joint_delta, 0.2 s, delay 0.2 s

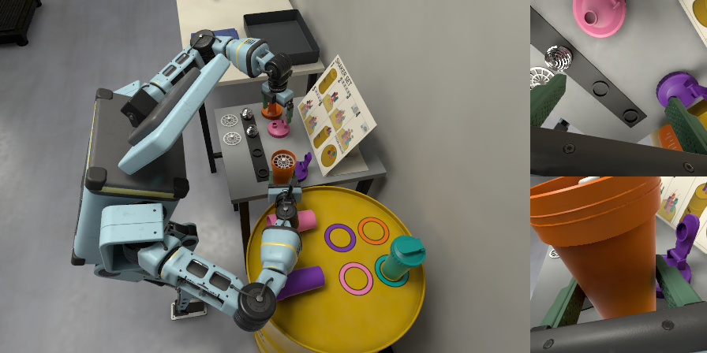R joints 104 44 -93 107 -26 16 -80, 512 -1 107, 17 96 -21, 98 -18 0, 71. L joints 138 40 -99 90 -75 94 -97, 545 233 190, 1 0 -100, 55 -83 1, 110. Torso joints 398. Base. Camera 289 -697 1078, 13 58 -80, 98 -21 1

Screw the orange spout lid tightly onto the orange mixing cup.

R500500500500500500500490 L474605457454457473616500 B500500500
